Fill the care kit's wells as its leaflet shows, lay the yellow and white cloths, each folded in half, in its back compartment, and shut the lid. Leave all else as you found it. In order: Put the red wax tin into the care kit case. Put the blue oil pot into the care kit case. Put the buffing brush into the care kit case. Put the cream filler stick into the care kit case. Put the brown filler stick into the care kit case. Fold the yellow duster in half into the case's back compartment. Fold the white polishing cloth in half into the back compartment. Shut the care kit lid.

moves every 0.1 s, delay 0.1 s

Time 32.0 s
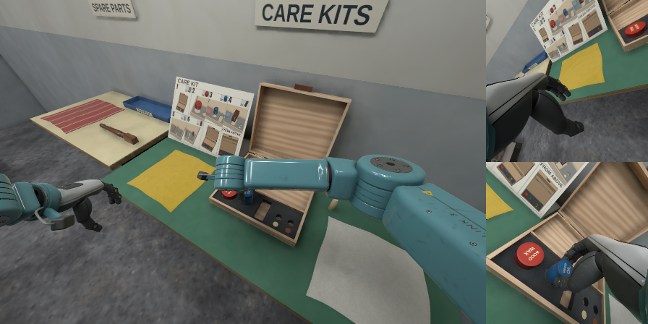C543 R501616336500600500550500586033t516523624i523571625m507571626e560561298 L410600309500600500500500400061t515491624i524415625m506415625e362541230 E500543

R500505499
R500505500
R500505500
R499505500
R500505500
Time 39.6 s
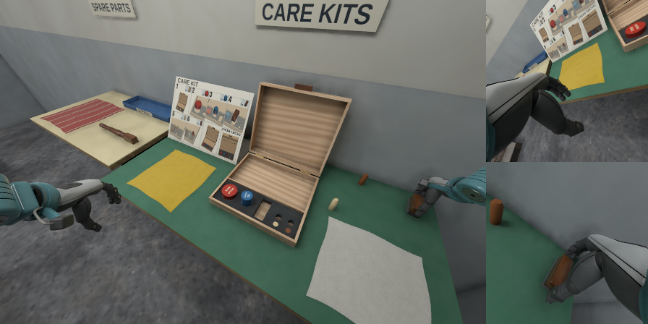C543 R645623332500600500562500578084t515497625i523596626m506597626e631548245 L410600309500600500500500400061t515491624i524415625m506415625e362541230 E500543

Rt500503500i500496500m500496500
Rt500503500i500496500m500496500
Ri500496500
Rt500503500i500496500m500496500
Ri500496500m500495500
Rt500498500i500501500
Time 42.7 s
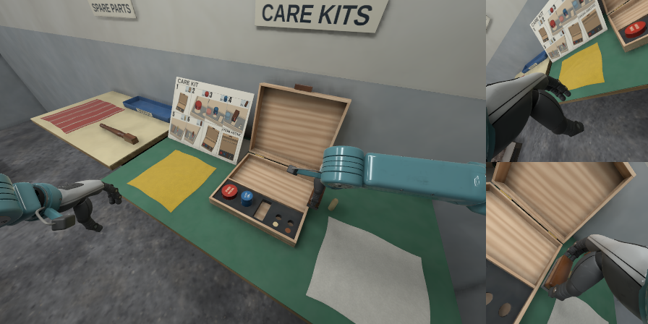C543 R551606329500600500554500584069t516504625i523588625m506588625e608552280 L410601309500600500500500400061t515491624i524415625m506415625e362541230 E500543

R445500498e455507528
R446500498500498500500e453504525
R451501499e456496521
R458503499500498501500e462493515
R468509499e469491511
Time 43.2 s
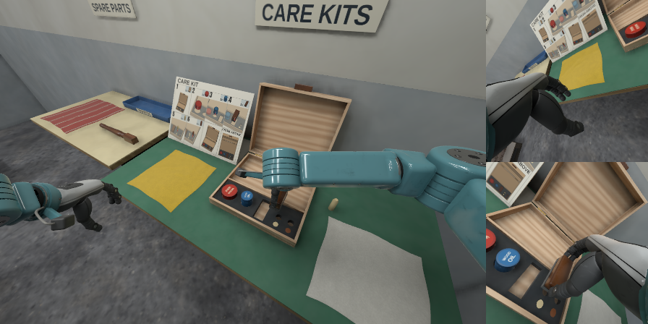C543 R523606329500600500551500586069t516504625i523588625m506588625e584554295 L410600309500600500500500400061t515491624i524415625m506415625e362541230 E500543

R479517499500499500500e478499506
R488520500e486506502
R495520499e493509500
R498515499
R500507500
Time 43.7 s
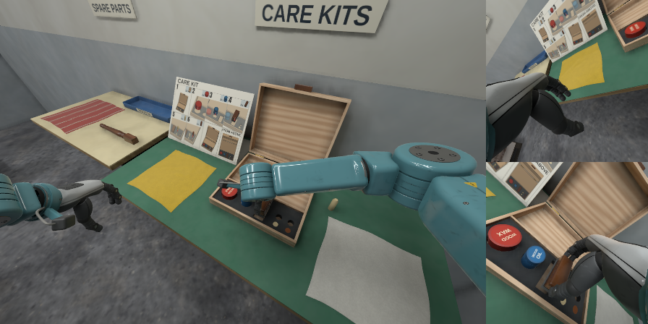C543 R515614328500600500550500587069t516504625i523588625m506588625e573555298 L410601309500600500500500400061t515491624i524415625m506415625e362541230 E500543

hold
hold
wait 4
R500501501
R499502501500501500500
R499503501500502500500
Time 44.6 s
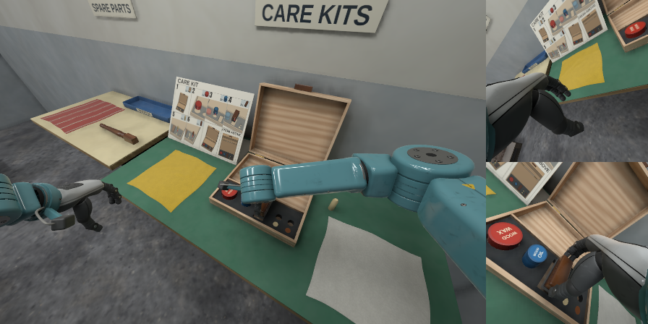C543 R515616328500600500550500586069t516504625i523588625m506588625e573556298 L410601309500600500500500400061t515491624i524415625m506415625e362541230 E500543

R499504501
R499504501
R500505500
R500505500
R500505500
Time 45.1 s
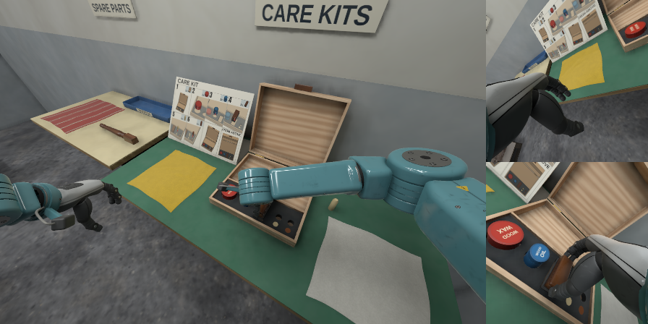C543 R514618329500600500552500586069t516504625i523588625m506588625e572557298 L410601309500600500500500400061t515491624i524415625m506415625e362541230 E500543

R500505500
R500505500
R500505500
R500504500
R500503500
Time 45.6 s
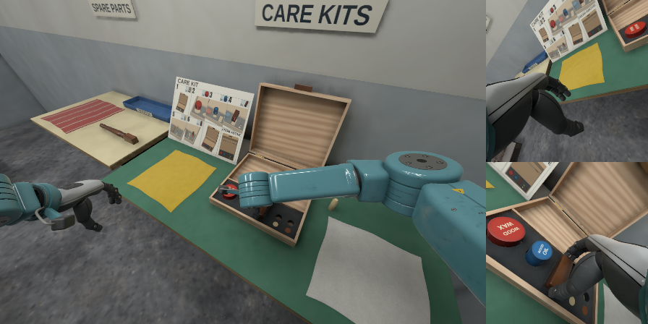C543 R514621329500600500552500586069t516504625i523588625m506588625e572559297 L410601309500600500500500400061t515491624i524415625m506415625e362541230 E500543

hold
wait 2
R500500500t500512500i500494500m500494500
Rt499500500i500499500m500499500
Rt500499500i500501500m500501500
Rt500499500i500502500m500502500
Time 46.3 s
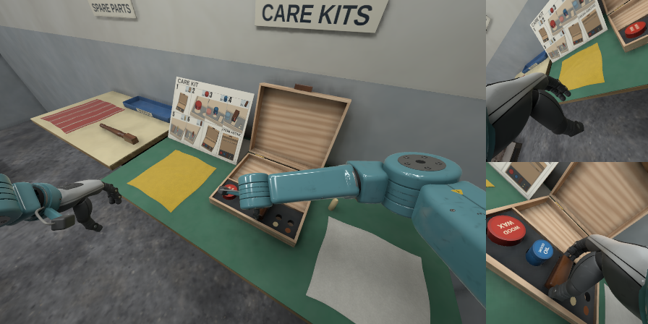C543 R514622329500600500552500586071t515503624i524588625m506589625e572559297 L410601309500600500500500400061t515491624i524415625m506415625e362541230 E500543

Rt500499500i500503500m500503500
Rt500498500i500503500m500503500
Rt500495500i500507500m500506500
Rt500496500
Rt500498500i500504500m500504500
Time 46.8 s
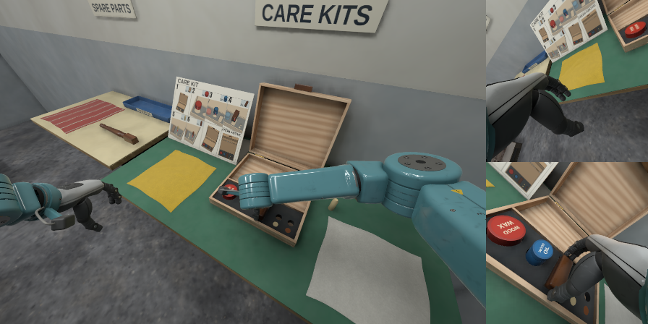C543 R514622329500600500552500586081t515498624i524594625m506594625e572559297 L410601309500600500500500400061t515491624i524415625m506415625e362541230 E500543

hold
R500495500
R500486500
R504475500
R511464500e513478501
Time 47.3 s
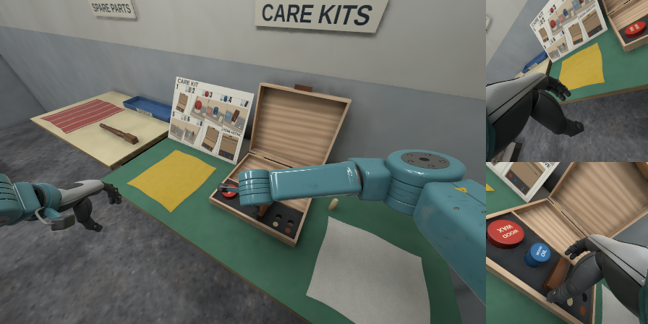C543 R514619329500600500552500586085t515497624i524597625m506596625e572558297 L410601309500600500500500400061t515491624i524415625m506415625e362541230 E500543

R524466502e525477498
R541480503e540484490
R553493504500499500500e548490483
R557498504
R556500503
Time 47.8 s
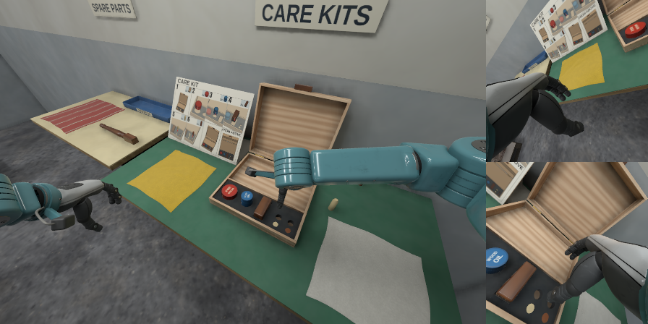C543 R531606330500600500551500586085t515497624i524597625m506596625e589549294 L410601309500600500500500400061t515491624i524415625m506415625e362541230 E500543

R556500504
R556501504e542493467
R555500504e537492466
R549501503e532495467
R541504502e523499473
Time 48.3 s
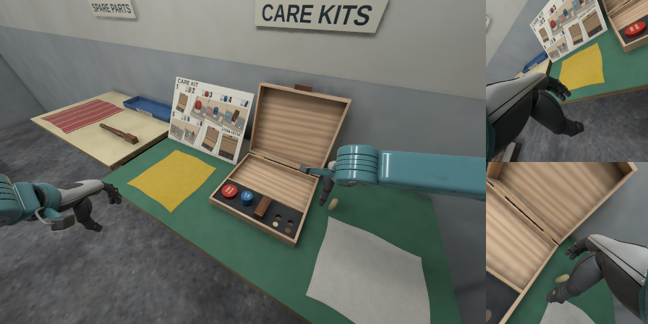C543 R563606332500600500551500586085t515497624i524597625m506596625e613546277 L410601309500600500500500400061t515491624i524415625m506415625e362541230 E500543

R529509502e515501481
R517513502
R507512501
R502506500500499500500
hold
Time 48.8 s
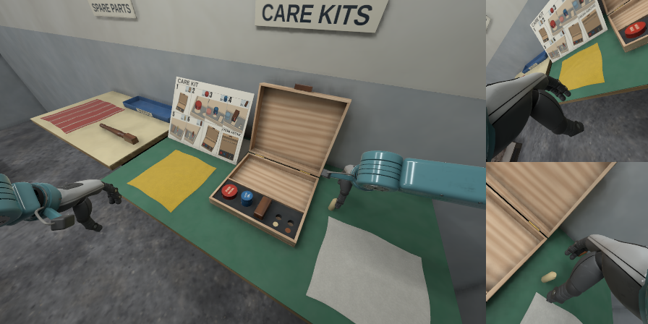C543 R575611333500600500551500586085t515497624i524597625m506596625e620547268 L410600309500600500500500400061t515491624i524415625m506415625e362541230 E500543

hold
hold
hold
R499507499t500506500i500494500m500494500
R498514499t500511500i500489500m500489500
R499519499t500512500i500488500m500488500
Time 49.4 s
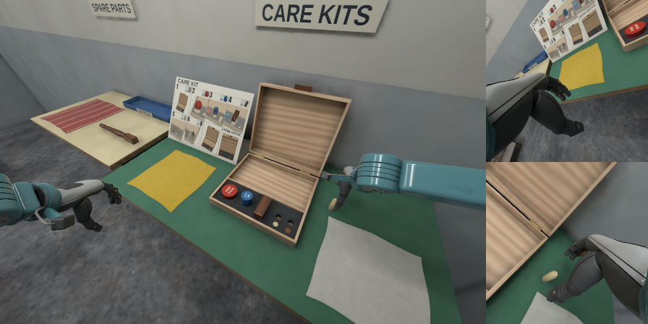C543 R575612332500600500550500587083t515498624i524596625m506596625e620547268 L410600309500600500500500400061t515491624i524415625m506415625e362541230 E500543

R500520500t500511500i500488500m500488500
R500519499t500511500i500488500m500488500
R499515500t500511500i500488500m500488500
R500509500t500510500i500489500m500489500
Rt500509500i500495500m500495500
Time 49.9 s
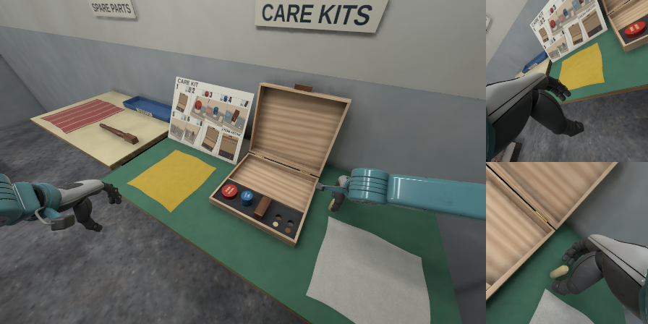C543 R574622332500600500550500587043t515517624i524575626m506575625e619552269 L410600309500600500500500400061t515491624i524415625m506415625e362541230 E500543

Rt500503500i500497500m500497500
Rt500503500i500499500
Rt500502499i500497499m500497499
Rt500501500i500497500m500498500
Rt500505500i500495500m500495500
Rt500504500
Rt500505500i500495500m500495500
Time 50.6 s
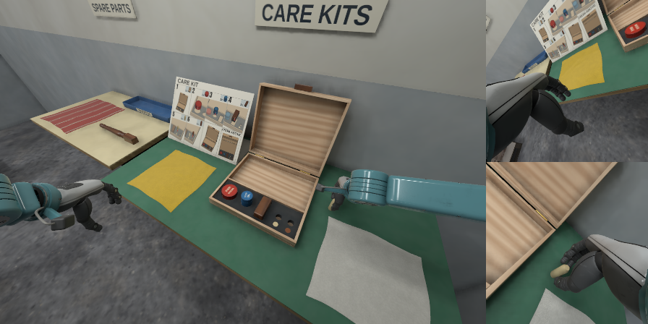C543 R574623332500600500550500587029t515524624i524568625m506568625e619552269 L410600309500600500500500400061t515491624i524415625m506415625e362541230 E500543

Rt500504500i500495500m500495500
Rt500504500i500495500m500495500
Rt500504500i500495500m500495500
Rt500504500i500495500m500495500
Rt500504500i500495500m500495500
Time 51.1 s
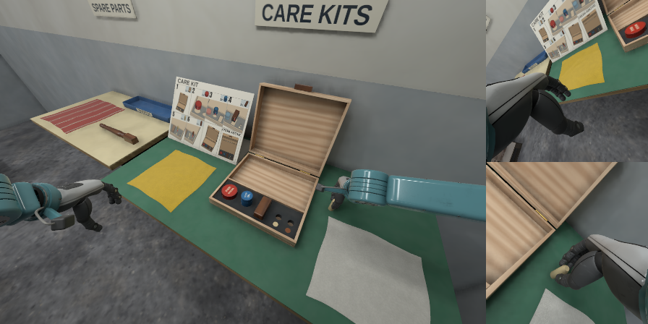C543 R574623332500600500550500587016t515530624i524561625m506561625e619552269 L410600309500600500500500400061t515491624i524415625m506415625e362541230 E500543

Rt500499500i500499500m500495500
Rt500505499i499497499m500498499
Rt501515495i498493497m500495497
Rt502519494i498492497m500494496
R500499500i499492497
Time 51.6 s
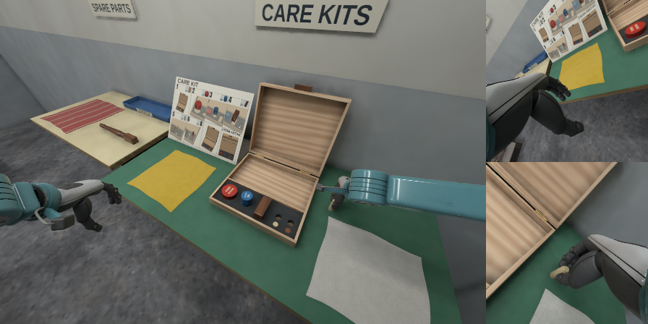C543 R574623332500600500550500587011t515531625i524558626m506557625e619552269 L410600309500600500500500400061t515491624i524415625m506415625e362541230 E500543

R499491500t501517495i499491497m499493497
R499480500
R497467500e502484500
R492459499
R475466494
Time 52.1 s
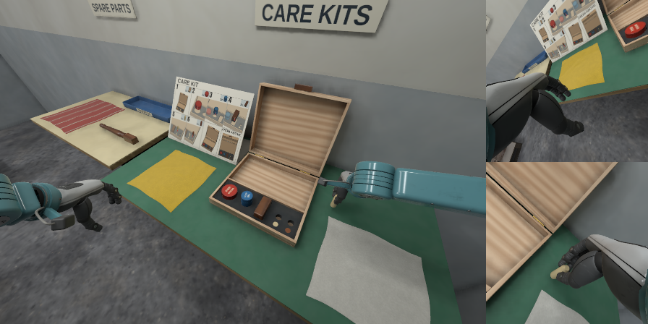C543 R574615332500600500550500587009t515533624i525558626m506557625e619548268 L410600309500600500500500400061t515491624i524415625m506415625e362541230 E500543

R458480490
R449491488t502518494i497489496m500492496e471500533
R446497487t502519493m500491496e465502535
R446500487e460505534
R447501487t502520493i497488496e458506531
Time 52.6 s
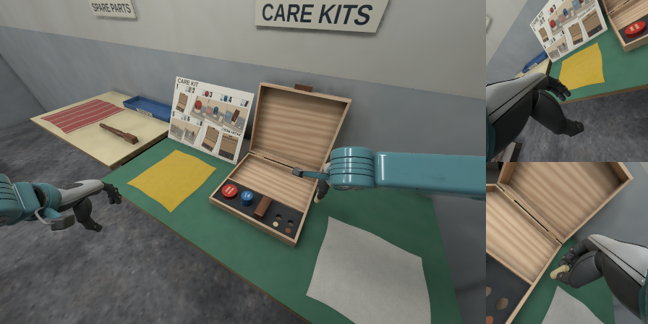C543 R555604328500600500550500587009t515534624i524558626m506557625e609546281 L410600309500600500500500400061t515491624i524415625m506415625e362541230 E500543

R452503489t503522492i497487495m500490495e458507526
R459506491i497486495e463508520
R471513493
R482520495
R492522498
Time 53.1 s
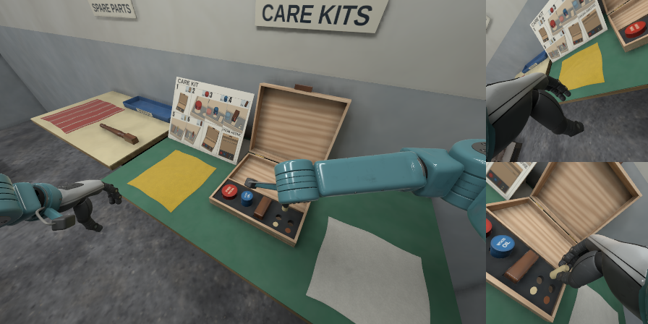C543 R529607322500600500550500587009t516534624i524558626m507557625e589550294 L410601309500600500500500400061t515491624i524415625m506415625e362541230 E500543

R497519499
R500511500
hold
hold
hold
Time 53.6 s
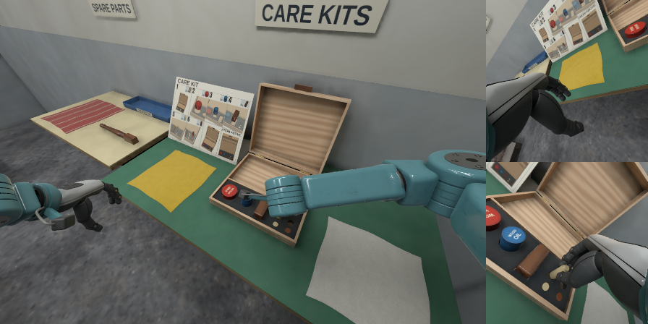C543 R527615321500600500550500587009t516534624i524558626m507557625e586555294 L410601309500600500500500400061t515491624i524415625m506415625e362541230 E500543

R500500500
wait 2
R500501500
R501503501
R501505502
R501506501
R500506500
R500505500
